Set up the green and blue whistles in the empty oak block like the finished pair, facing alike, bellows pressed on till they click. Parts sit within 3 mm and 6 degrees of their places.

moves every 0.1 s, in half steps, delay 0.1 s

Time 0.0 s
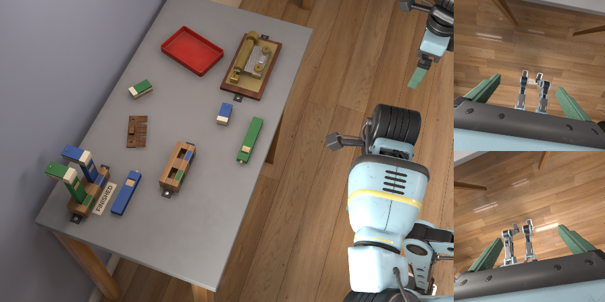C560 R614721433500600499542501591110e666688484 L572727361499600501541500591110e561688286

hold
B501499502
B505495509
B511490518
B516485528
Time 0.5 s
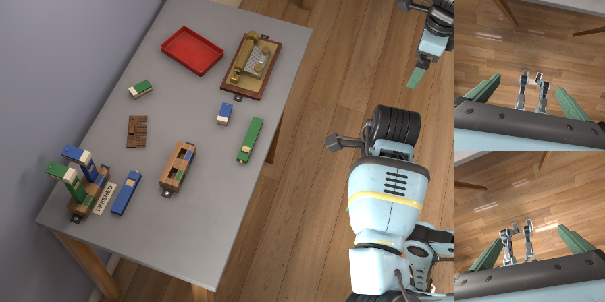C560 R612721433500600500540501592110e664688485 L571727360499600501540499592110e561688286

B521481536
B526478544
B530474551
B533471557
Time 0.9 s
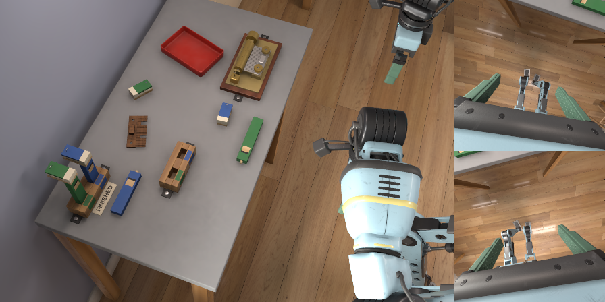C560 R597721436500600499530501596110e645688493 L565727359499600501529500596110e564688284

B536469562
B539467566
B541466569
B542465570
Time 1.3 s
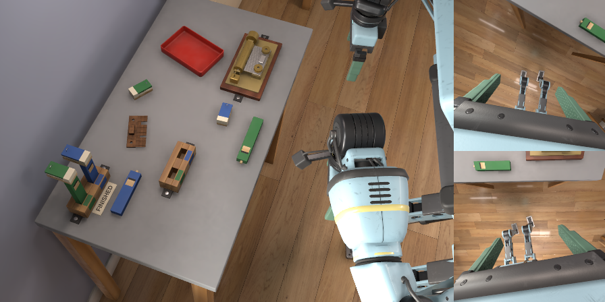C560 R572721438500600499511501599110e610688503 L555727356499600501510500599110e568688282

B542465570
B541466569
B540467567
B538468564
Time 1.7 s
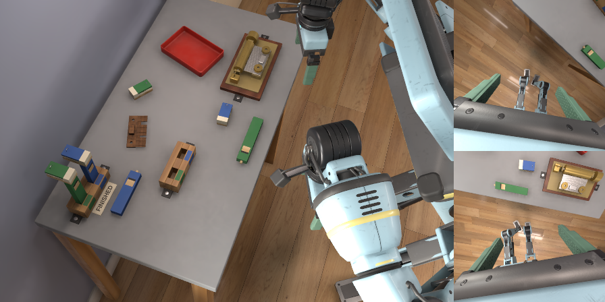C560 R544721434500600499490501600110e568688505 L545727351499600500490500599110e573688281

B535470560
B531473554
B527476547
B523480539
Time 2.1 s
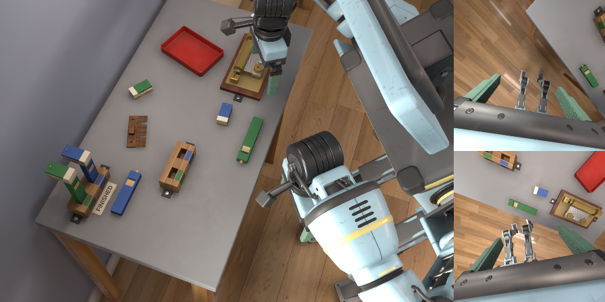C560 R522721426500600499473501596110e532688500 L537727345499600500473500596110e577688280

B518484531
B513489522
B507493513
hold
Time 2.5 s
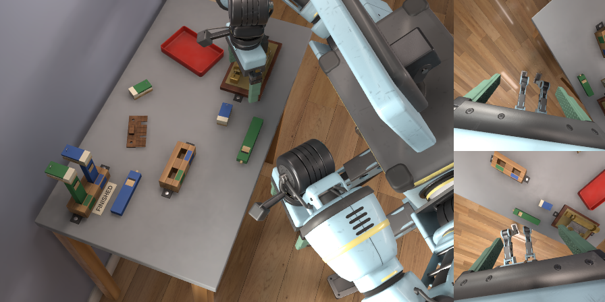C560 R512721421500600499465501594110e512688495 L534727341499600500464500593110e580688280

hold
hold
hold
hold
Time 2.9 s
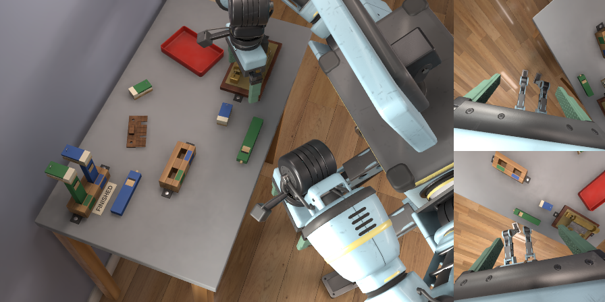C560 R512721421500600499465501594110e512688495 L534727341499600500464500593110e580688281

hold
hold
R506516500503492494460
R508534500506482489460
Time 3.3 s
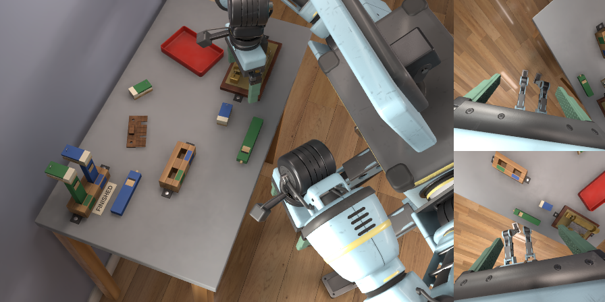C560 R513722421502600500463501593102e512688494 L534727341499600500464500593110e580688281

R510548501507476484460
R513554501510472482469
R514556503513472481500e481524485
R514556503511472483500e483522480
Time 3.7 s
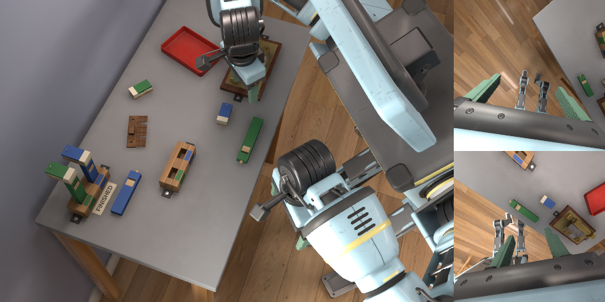C560 R515733422514599509445500584056e508694492 L534727341499600500464500593110e580688281

R514556503511470483500e481526479
R511556503514470483500e480526472
R510554504515472484500
R510554504515472487500
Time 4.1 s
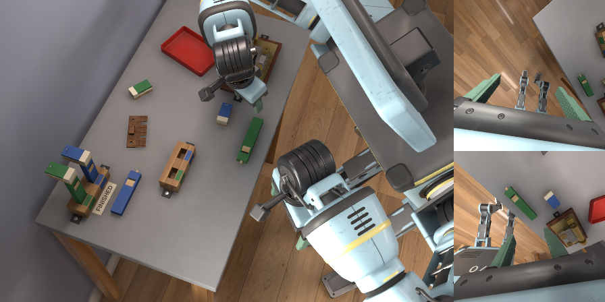C560 R518744422522596520430501572056e505698488 L534727341499600500464500593110e580688281

R510556504515472487500e487508465
R510556504517472489500e490496462
R507552504517472489500e491492455
R507554504518470490500e488502452
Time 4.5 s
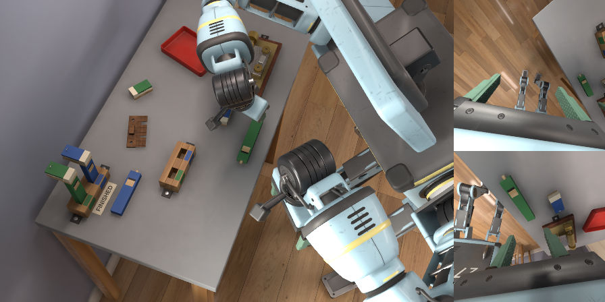C560 R520756423524590536417500555056e501701480 L534727341499600500464500593110e580688281

R504550504517474491500e488512452
R503544503515476493500e488518458
R500534503511482494500e493512465
R500526503508486497500e497502472
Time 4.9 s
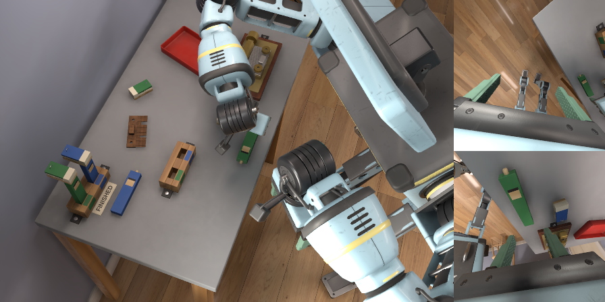C560 R521766424522583552408500538056e499703471 L534727341499600500464500593110e580688281

R499514501504492499500
hold
R500500500500500500500
hold
R500502500
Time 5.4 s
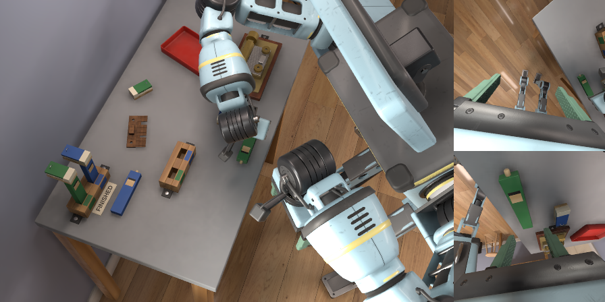C560 R521769424520581555406500534056e498703467 L534727341499600500464500593110e580688281

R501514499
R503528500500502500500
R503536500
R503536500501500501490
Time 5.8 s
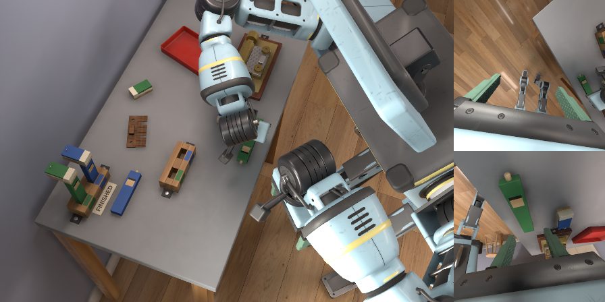C560 R521774424520581555406500534056e498706466 L534727341499600500464500593110e580688281

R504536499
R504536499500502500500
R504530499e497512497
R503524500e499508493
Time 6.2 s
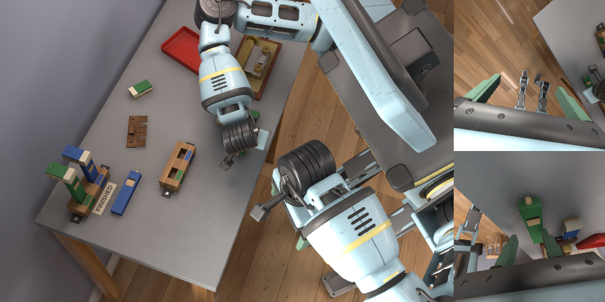C560 R522780424520581556406499535046e497710465 L534727341499600500464500593110e580688281

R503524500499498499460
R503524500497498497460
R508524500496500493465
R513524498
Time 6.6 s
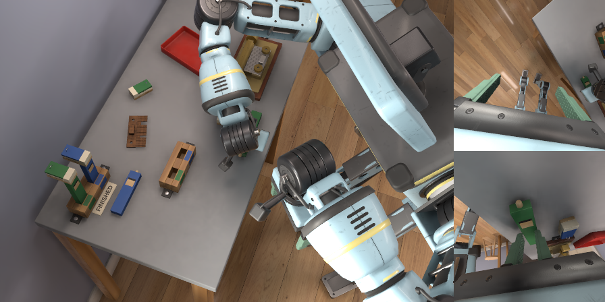C560 R521779424518580557406496534018e497709463 L534727341499600500464500593110e580688281

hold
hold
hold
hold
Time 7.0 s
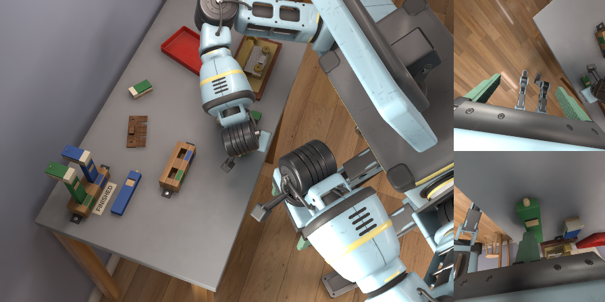C560 R523780423520580557406499534000e497710463 L534727341499600500464500593110e580688281

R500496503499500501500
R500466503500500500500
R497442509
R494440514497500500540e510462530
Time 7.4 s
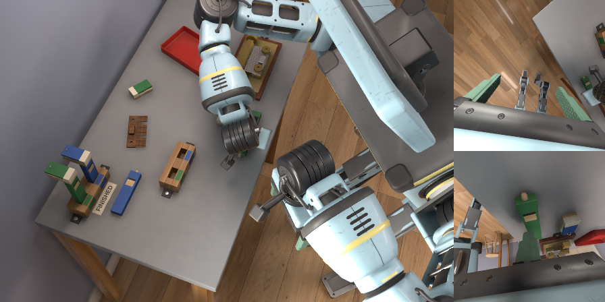C560 R522773424520580557406499534000e497707465 L534727341499600500464500593110e580688281

R489464526497500500540e510470535
R483488531497500500540e507490538
R489500523500498500534e502504527
Re500502508
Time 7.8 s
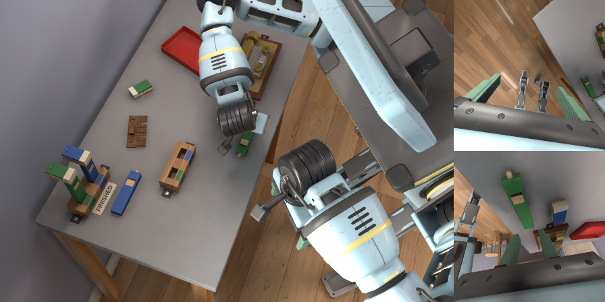C560 R520769429520581555406500534043e499703471 L534727341499600500464500593110e580688281

R500500500500500500500
hold
R500502500
R501520499
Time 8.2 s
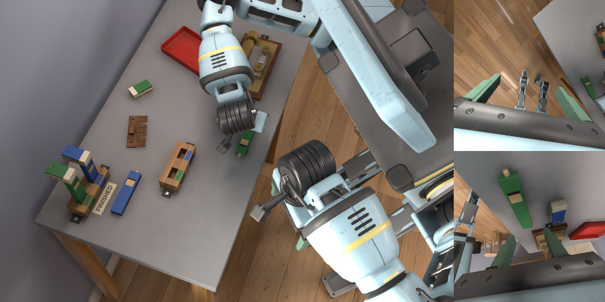C560 R520769430520581556406500534056e499703472 L534727341499600500464500593110e580688281

R506538497500500500490
R506546497
R504546499499500499500
R504542499
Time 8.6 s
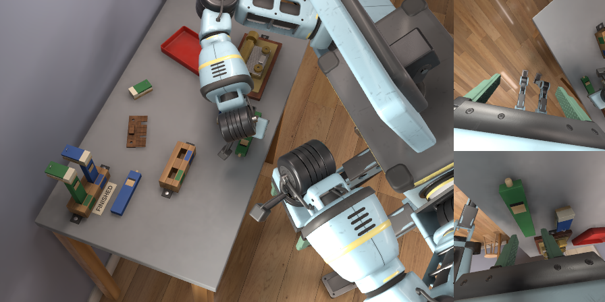C560 R521778429520581555406500534046e498709471 L534727341499600500464500593110e580688281

R504536499e496516493
R501522499e499506493
hold
hold
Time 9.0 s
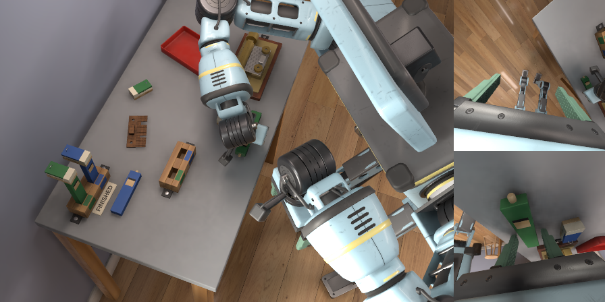C560 R521783429520581555406501534046e497711469 L534727341499600500464500593110e580688281

R500498500500500500460
R500500500500500500460
R500500500500500500462
hold
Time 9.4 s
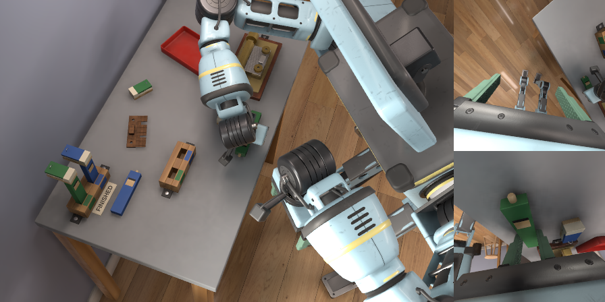C560 R521783429520581555406501534028e497711469 L534727341499600500464500593110e580688281

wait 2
R501478499496506501500
R501456496490512504500
R499450493483518509500
R494458489479524510500
